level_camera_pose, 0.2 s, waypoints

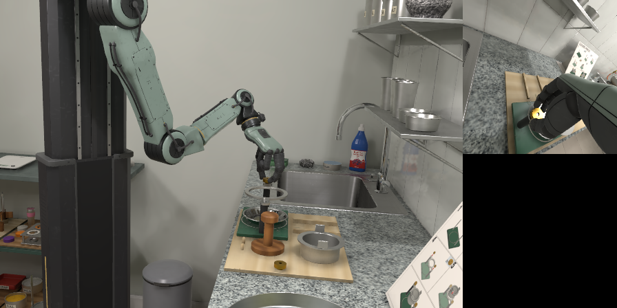R 140 414 1545, 0 100 0, 70 1 -72, 24, tips 20 34 149, 30 77 149, 9 78 150, -13 51 68. Base. Camera 1466, 1 22 98, 100 -5 0
R535603636500600500570501428024t500500500i500500500m500500500r500500500 B500500500

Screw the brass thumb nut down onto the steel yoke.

R535603636499600501585501447025i500501500m500501500r500499500
